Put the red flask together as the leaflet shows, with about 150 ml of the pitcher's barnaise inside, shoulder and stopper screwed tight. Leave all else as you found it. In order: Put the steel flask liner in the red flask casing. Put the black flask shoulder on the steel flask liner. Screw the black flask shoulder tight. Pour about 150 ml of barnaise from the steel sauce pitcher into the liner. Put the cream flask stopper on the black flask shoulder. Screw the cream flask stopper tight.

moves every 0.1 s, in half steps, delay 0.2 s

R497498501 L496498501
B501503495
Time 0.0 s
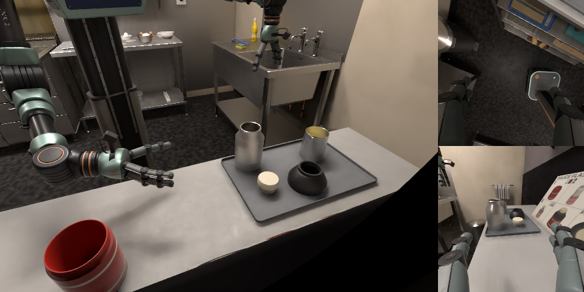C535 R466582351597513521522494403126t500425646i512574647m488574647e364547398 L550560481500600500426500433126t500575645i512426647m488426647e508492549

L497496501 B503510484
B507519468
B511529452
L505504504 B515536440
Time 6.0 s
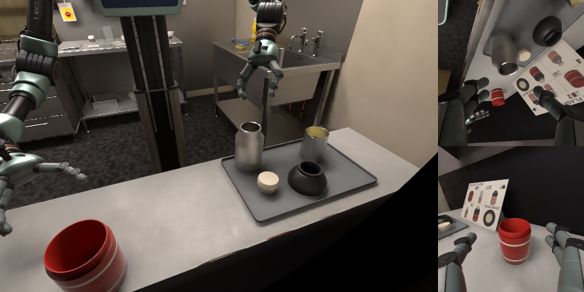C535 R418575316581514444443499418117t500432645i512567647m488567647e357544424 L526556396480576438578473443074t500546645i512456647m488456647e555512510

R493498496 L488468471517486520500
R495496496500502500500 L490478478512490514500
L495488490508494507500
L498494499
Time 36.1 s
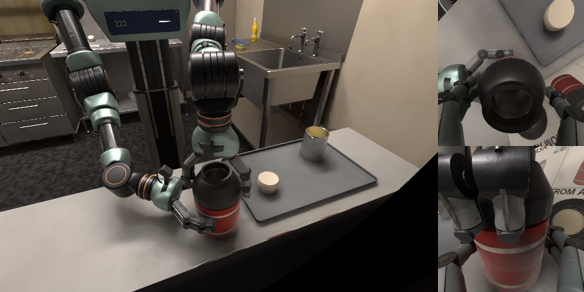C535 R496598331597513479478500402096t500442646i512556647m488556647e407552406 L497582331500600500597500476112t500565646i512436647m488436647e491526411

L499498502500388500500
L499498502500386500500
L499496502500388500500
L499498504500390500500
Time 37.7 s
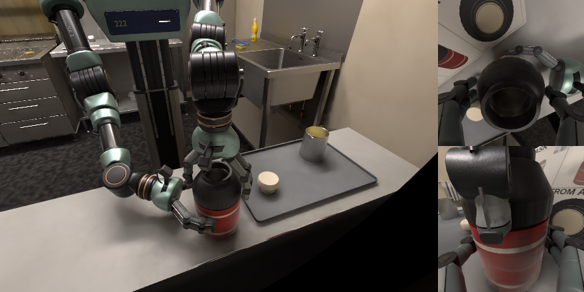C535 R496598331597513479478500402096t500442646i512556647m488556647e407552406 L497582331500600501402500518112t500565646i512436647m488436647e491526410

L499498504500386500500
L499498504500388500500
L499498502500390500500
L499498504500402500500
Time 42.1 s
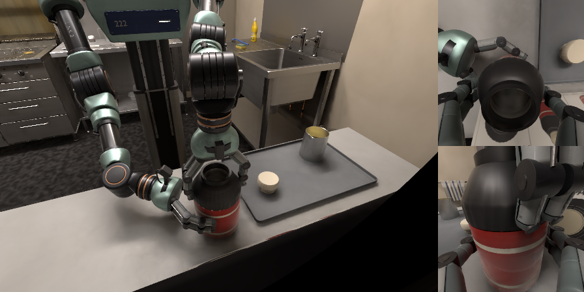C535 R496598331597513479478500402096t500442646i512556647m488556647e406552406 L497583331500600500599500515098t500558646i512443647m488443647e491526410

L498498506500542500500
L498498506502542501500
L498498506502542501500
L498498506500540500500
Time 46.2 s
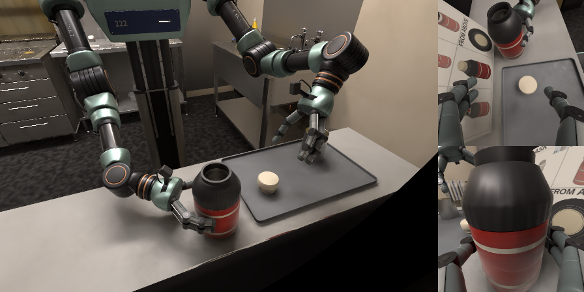C535 R496598331597513479478500402096t500442646i512555647m488555647e406552406 L543574355451579462472527592112t500565646i512436646m488436646e535545444

L560512572491474529500
L556512573489474528500
L555510575489472528500
L552510572491474527500
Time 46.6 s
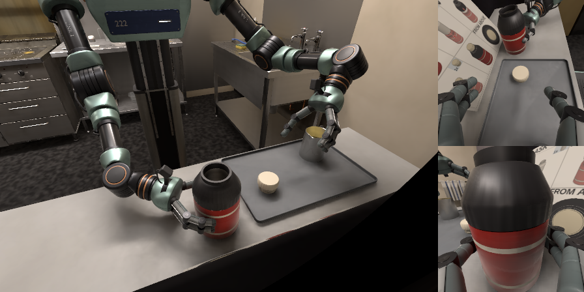C535 R496598331597513479478500402096t500442646i512555647m488555647e406552405 L556577369445566448451524583112t500565646i512436646m488436646e547545465

L552510574491474527500
L550508573491474527500
L549508575491472527500
L547508574491472527500
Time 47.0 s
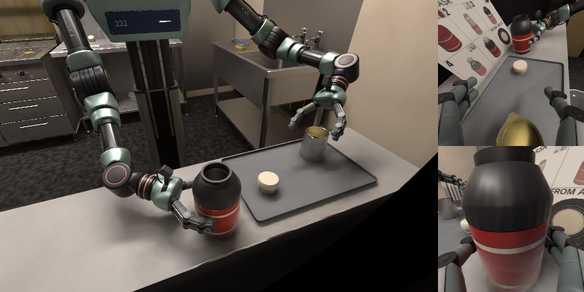C535 R496598331597513479478500402096t500442646i512555647m488555647e407552405 L568579383445551434432518571112t500565646i512436646m488436646e554540485

L541508573491472527500
L538508569492472525500
L531506559493478521500
L521504545495484515500
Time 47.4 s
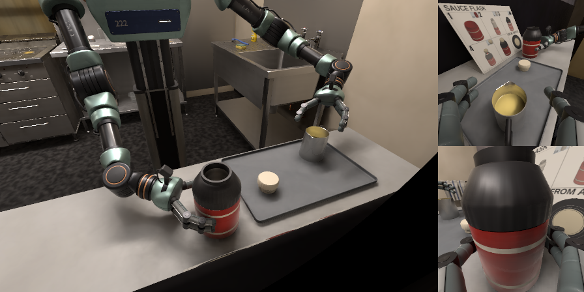C535 R496598331597513479478500402096t500442646i512555647m488555647e407552405 L579581398452538421416507554112t500565646i512436646m488436646e558532500

L510502527497490510500
hold
hold
hold
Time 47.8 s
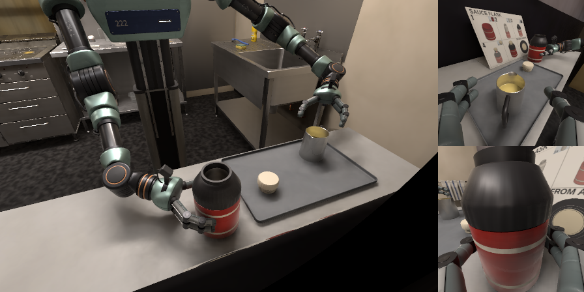C535 R496598331597513479478500402096t500442646i512555647m488555647e407552405 L583582406457531415411500545112t500565646i512436646m488436646e558528506

hold
hold
L496496501
L494496500
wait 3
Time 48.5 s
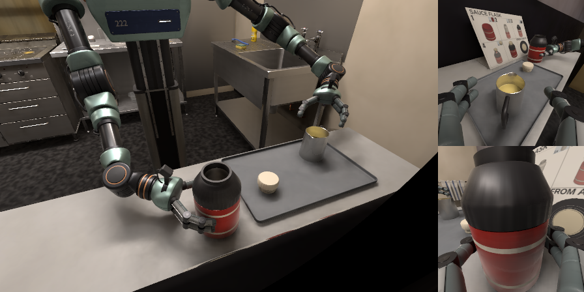C535 R496598331597513479478500402096t500442646i512555647m488555647e407552405 L583582405457531415411500545112t500565646i512436646m488436646e558528506

L494514494t500492500i500509500m500509500
L490532484500498500500t500492501i500503501m500503501
L487546475t500486502i500511502m500511502
L485554470t500497500i500505500m500505500
L483556469t500497499i500503499m500503499
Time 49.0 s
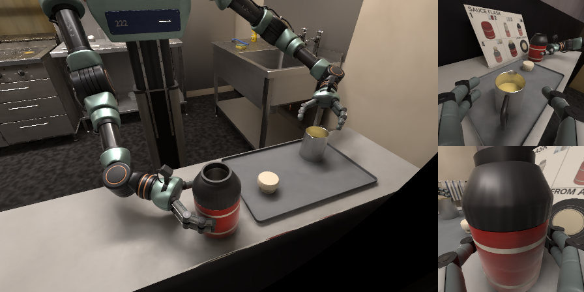C535 R496598331597513479478500402096t500442646i512555647m488555647e407552405 L582585404457531415411500545101t500560646i512441647m488441647e556532504

L484552472t500503499i500502499m500502499
L486540479t500500499
L490528484t500499500i500501500m500501500
L494514492t500487500i500511500m500511500
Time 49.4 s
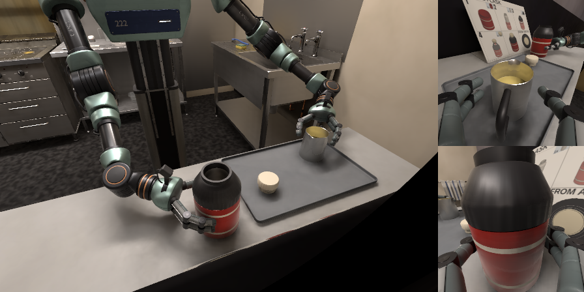C535 R496598331597513479478500402096t500442646i512555647m488555647e407552405 L579597398458530415410500544091t500555646i512446647m488446647e550543494

Lt500498500i500501500m500501500
Lt500493500i500506500m500506500
Lt500505500i500496500m500496500
hold
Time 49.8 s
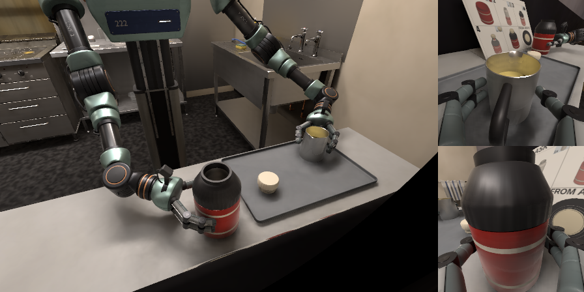C535 R496598331597513479478500402096t500442646i512555647m488555647e407552405 L578601395458531415410500544079t500548646i512452647m488452647e548546490

Lm500496500
Lt500495500i500505500m500505500
Lt500486500i500512500m500512500
Li500512500
Lt500492499i500511500m500511500
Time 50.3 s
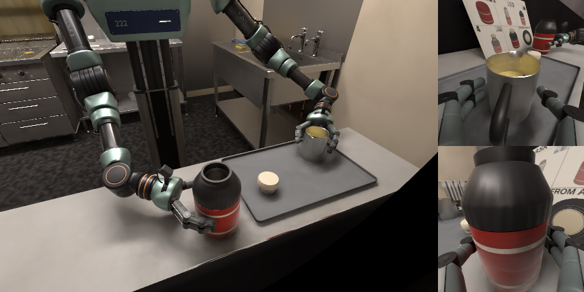C535 R496598331597513479478500402096t500442646i512555647m488555647e407552405 L578601395458531415410500544085t500552646i512450647m488450647e548546490

Lt500499500i500502500m500504500
Lt500485498i500512499m500514499
Lt500472494i500521496m500522496
Lt500469493i500523496m500525496
L496494501t500465491i500527494m500529494
L492474493501502498500i500528494
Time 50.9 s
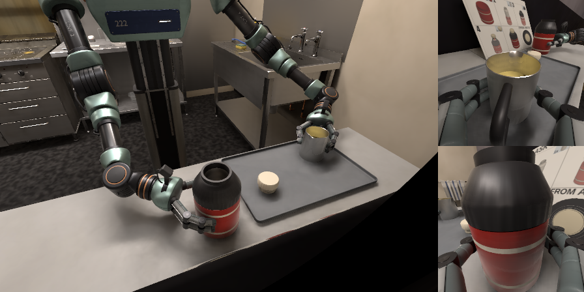C535 R496598331597513479478500402096t500442646i512555647m488555647e407552405 L578601395458531415410500544067t500543646i512460647m488458647e548545490

L483454480504508495500
L462448454506518489500m500529494
L445454431509526486500
L431456414510532482500
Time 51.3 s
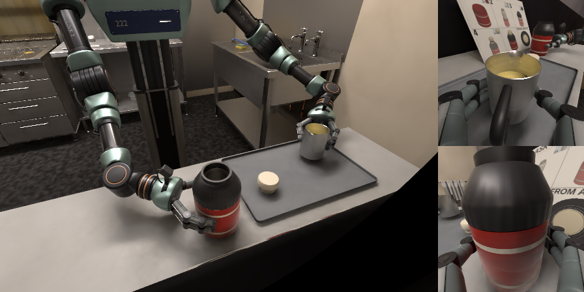C535 R496598331597513479478500402096t500442646i512555647m488555647e406552405 L576596392456534417412501548067t500543646i512460647m488458647e549544492

L429458414513532481500
L428458417513532481500
L428456419511532480500
L428456419511530478500
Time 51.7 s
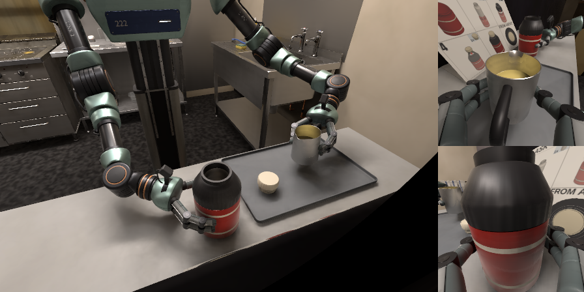C535 R496598331597513479478500402096t500442646i512555647m488555647e407552405 L562589376444546432425507566066t500543646i512460647m488459647e548546481

L428454419511528478500
L425452421511528478500
L424454424513526479500
L421452426513526479500
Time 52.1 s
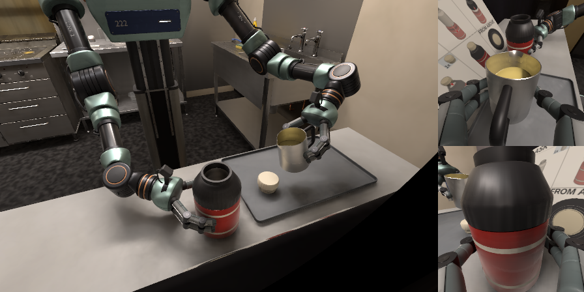C535 R496598331597513479478500402096t500442646i512555647m488555647e407552405 L547581359439560449443511581066t500543646i512460647m488459647e542548460

L421452428512526477500
L418456429512526477500
L415460432512524477500
L426468444511520480500
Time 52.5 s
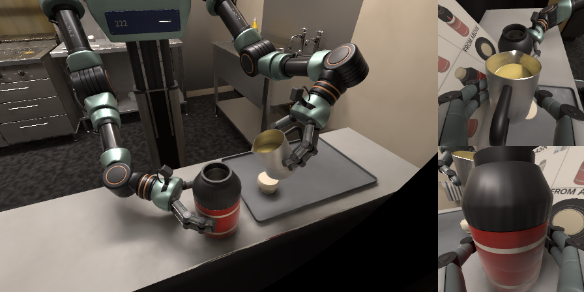C535 R496598331597513479478500402096t500442646i512555647m488555647e407552406 L531572344441573466461511591066t500543646i512460647m488459647e532543437

L445478461507516485500
L470488482502508492500
hold
hold
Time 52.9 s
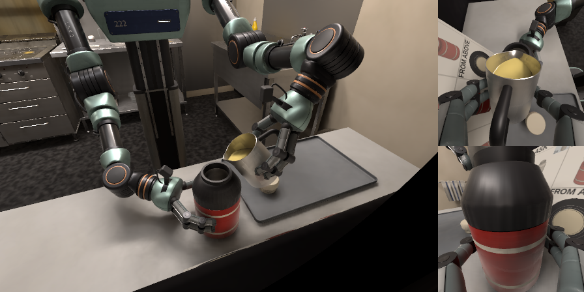C535 R496598331597513479479500402096t500442646i512555647m488555647e407552406 L517568334447582479475508597066t500543646i512460647m488459647e521532421

hold
L499496502
hold
L497494501501500498500
